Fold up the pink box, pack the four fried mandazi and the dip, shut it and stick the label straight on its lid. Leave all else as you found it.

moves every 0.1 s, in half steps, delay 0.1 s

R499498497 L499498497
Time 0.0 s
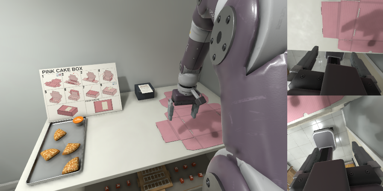C532 R628602342500600500599500513094e625480314 L541603370500600500599500512094e535492324

R499492497 L499492497
R499480497e500482500 L499480497e500482500
R499466497e500468504 L499466497e501468503
R498464499e501464506 L499464497e501466503
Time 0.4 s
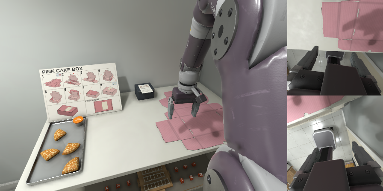C532 R628599342500600500599500513094e625479314 L541600370500600500599500512094e535491324

R498474499e500476504 L499474497e501476503
hold
hold
hold
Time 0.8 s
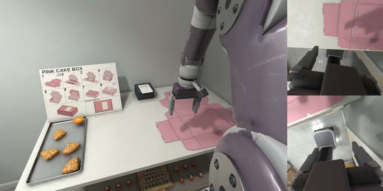C532 R628595342500600500599500513094e625473315 L541596370500600500599500512094e535485324

hold
hold
B501498501
R499498497 B504489507
B510476516
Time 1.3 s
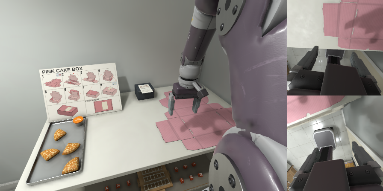C532 R628594342500600500599500513094e626473315 L541595370500600500599500512094e535485324

B516463524
B520454529
B521452531
B520455529
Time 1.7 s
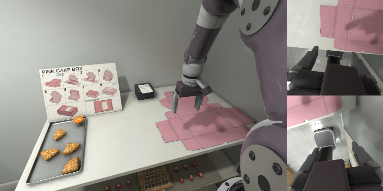C532 R635594353500600500598500519094e635473326 L547595375500600500598500519094e544485330

B516465523
B510478515
hold
hold
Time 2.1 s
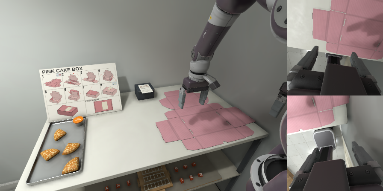C532 R644595368500600500597501526094e644473339 L554596383500600500597501526094e553485336

hold
hold
hold
hold
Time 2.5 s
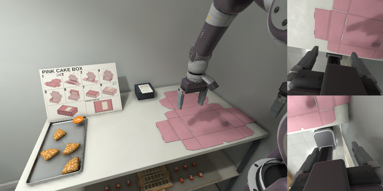C532 R642594366500600501596500526094e644473339 L552595381500600500597500526094e553485336

hold
hold
hold
hold
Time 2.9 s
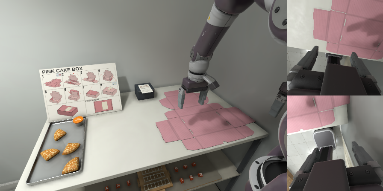C532 R643595367500600500596500526094e644473339 L553596382500600500597500526094e553485336

R486514536502500501500 L494512517503498499500
R474528578503498502500 L488526537504498498500
R468532591502498504500 L484532544505498496500
R465532592504500505500 L484532544507496497500
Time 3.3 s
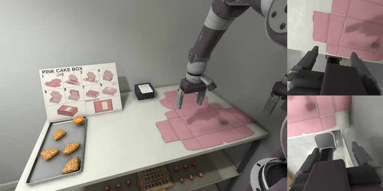C532 R640597375499600501596500527094e643477345 L552598386501600501596499527094e552489339

R467530588505502503500 L484528540507496497500
R468530587505502503500 L485526538507498497500
R468530587505502503500 L484528540508498498500
R467532588506502506500 L485530542508496498500
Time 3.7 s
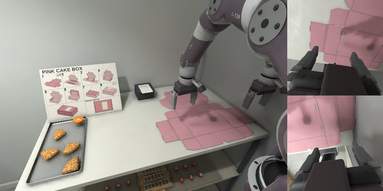C532 R633605395497600503597502526094e639489357 L548605396503600505596495529094e549498344

R468532591506504506500 L486530541507498497500
R468532591505504503500 L486530541507498497500
R466532590505504503500 L485528542507498497500
R466530590504504505500 L483528541507498497500
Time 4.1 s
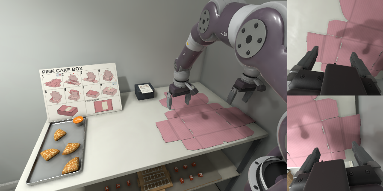C532 R626612415494600505597505524094e636503366 L545613406505599510595492531094e547508348

R469530589504506505500 L484528540507498500500
R471530583507504504500 L488526537507498500500
R482518550505502503500 L493516522
L497504505
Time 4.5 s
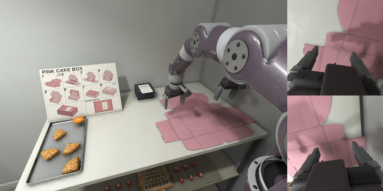C532 R619620435491599507598507521094e633523374 L542619415506599514594490532094e545521351

hold
hold
hold
hold
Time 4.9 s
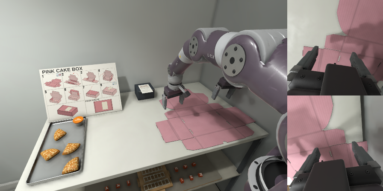C532 R618620437490599508598508520094e633526374 L541620416506599514594490532094e545522351

R499524502 L500528500
R498548503 L502554501
R498558503 L502564501503500499500
R499556502 L503562499
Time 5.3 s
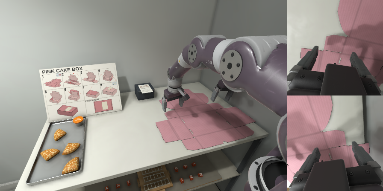C532 R618626437490599508598508520094e633532375 L541626416506599514594490532094e545529351

R499544497 L501546498
R498528496 L502528497
R498518496 L502520497
R498514496 L504516498
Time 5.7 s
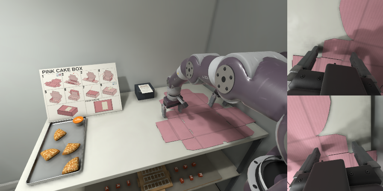C532 R618636438490599507598508520094e633544374 L542637417506599515594489532094e545540351

R498510496 L502514497
hold
hold
R494506494501502503500 L508508498
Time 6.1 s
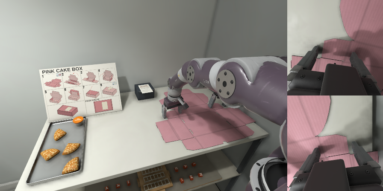C532 R617637438492599508598506520094e633547373 L542638417505599515594491532094e545542351

R488502492 L514502500503502495500
R480502490500500504500 L522502502
R478500490 L524502503503500495500
R485500493 L518500502
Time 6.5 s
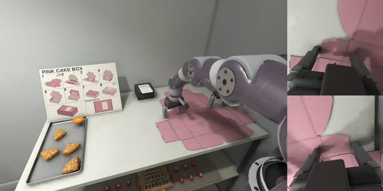C532 R616637437492599509598506520094e632545373 L543638417505599516595490531094e546541351

R492498495 L513498501503500495500
R492492495 L512492500
R488486492 L507488500
R471488486 L490488494500498496500
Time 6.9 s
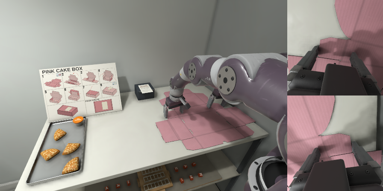C532 R615637438492599509598506520094e631544374 L544637417505599516595490530094e547540351

R451492480 L471492486
R441496477498500506500 L462496485498498496500
R440498476 L459498483
R440498478 L460498484498500496500
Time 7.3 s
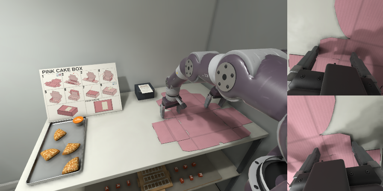C532 R608635435491599509598507521094e627541373 L538636415505599515595491531094e543538351

R444494481 L465494485498498496500
R462478485498502506500 L485480490
R476462489 L505464496
R478454490 L521454501
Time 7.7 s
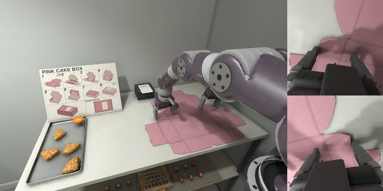C532 R599634433491599509598507521094e622538372 L529635413505599513594491532094e538536350

R480458490 L525458502
R504486498 L498486496499500497500
R530518505 L470518488
R527536506499500502500 L474536493
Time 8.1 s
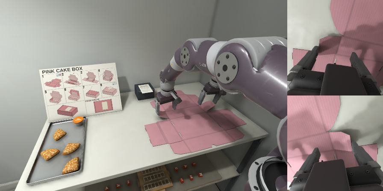C532 R597627432490599509598508520094e622532372 L530628413505599513594491532094e539529350

R512542500 L490542496
R498532496 L504532498500500500500
R493518493 L511518498
R488504492 L514504500
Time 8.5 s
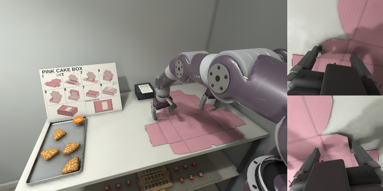C532 R600635433489599508597509520094e624540372 L527636412506599512594490532094e537538349

R487494494 L513494501
R490480494 L512478500
R488466492 L514466500
R482458491 L521460501501500498500
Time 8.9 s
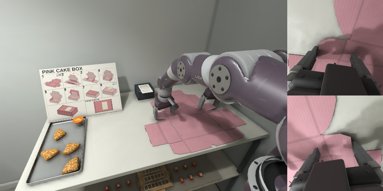C532 R598634432489599508597509521094e622539372 L529635413505599513594491532094e538537350

R476458489 L527458503
R470460488501500503500 L533460504503500499500
R465466487 L536466506
R467480488501500503500 L536480506502500497500
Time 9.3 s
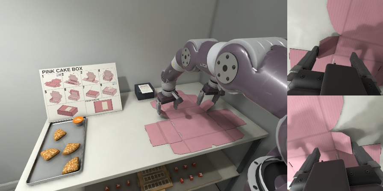C532 R593626431489599509597509521094e620530371 L534627414505599514594491532094e541528350

R470492491 L530490505
R483496494 L518498502
hold
hold
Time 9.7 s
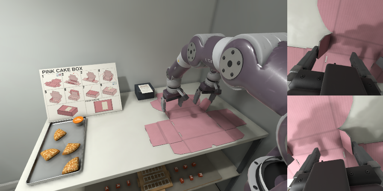C532 R587623429488599509597510521094e617529370 L540624415506599515594489532094e544526351

R502498497502500501460 L499496497502500501460
R502498497502500501460 L499496497502500501460
R499498497500500500460 L502498497500500500460
R499498497500500500482 L502500497500500500474
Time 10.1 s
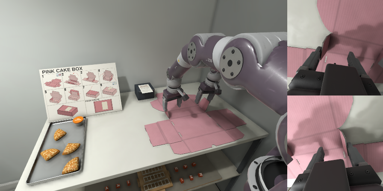C532 R588623429488599510597510521054e617528370 L540624415506599515594489532062e544525351

hold
hold
R498500496 L504500498501500498500
R482514491501500503500 L521514501502500497500
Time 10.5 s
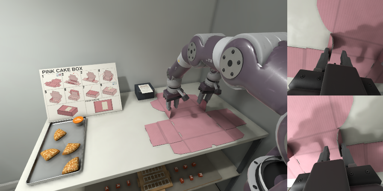C532 R587623429488599510597510521036e617528370 L540624415506599515594489532036e544526351

R465532485501500506500 L537530505503500495500
R463540484501500506500 L539538506505500496500
R468540487501500506500 L535540505
R479536492 L521536504502500497500
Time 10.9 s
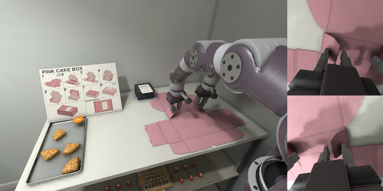C532 R581629427485598510597513521036e614534368 L547630417509598517594486531036e547531351

R489530495 L513530501
R496516495 L506514499
R500500496 L502500497502500501500
R505480496 L498480496
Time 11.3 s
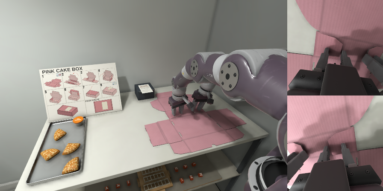C532 R578635426484598511597514521037e613540368 L550636418510598518594485531036e548538351

R510452499500500500504 L492452495500500500504
R519422500499500497500 L483420489498500503500
R533410490497500493513 L478410474494500506516
R552428462489496491500 L474428441486504503500
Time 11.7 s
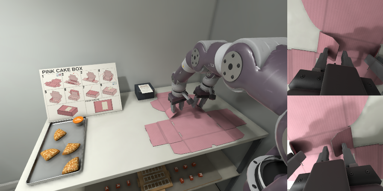C532 R580626427485598510597513521040e613530368 L548627417508598518594486531040e548527351

R568460434483490489512 L474462407480510502512
R572480420483488489500 L475482394478512500500
R571492415484490492511 L482492391481512500511
R569500411487490494500 L486500389487510499500
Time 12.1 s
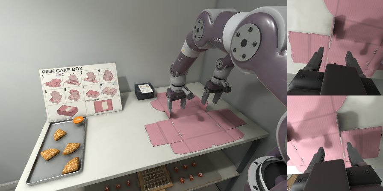C532 R593616415491600501596508526066e618512366 L542617400507600506596491527065e545510347

R565506409490492496510 L488506388489508498510
R561510408492494497500 L492512390491506499500
R560514410492494497508 L493516391494506498508
R555526410 L497526396496504500500
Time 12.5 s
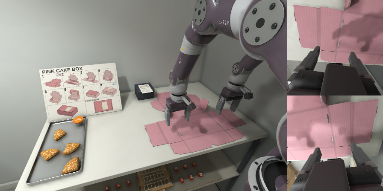C532 R607617396494600494595508531087e624503362 L540619377509600498597492521086e541501342

R545532418 L504532408
R527522446 L504522441
hold
L499500497
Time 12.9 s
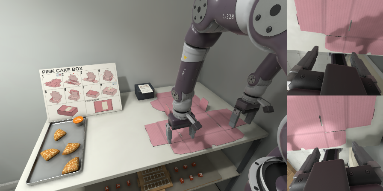C532 R617623380494599492594508532094e628502360 L540624359509600496598492520094e540500339

hold
R501506498 L501506498
R501540498500498500500 L504540498
R501572498 L506572499
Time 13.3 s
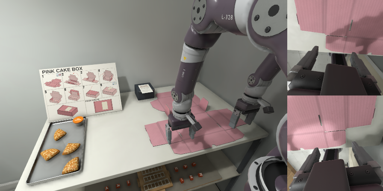C532 R617624380495599491594508532094e628502360 L540625358509600496598492520094e539501339

R498564499 L506562502
R496536500 L506534502500498500500
R493516496 L509518501
R491508492 L512510500
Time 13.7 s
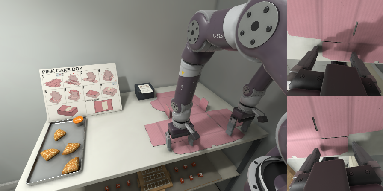C532 R616636381495599491594508533094e626514363 L541637359509599495598492521094e540513342

R487504491 L518506502
R483502494500500500500 L521504504
R486502496 L516502505
R491498499 L511500505
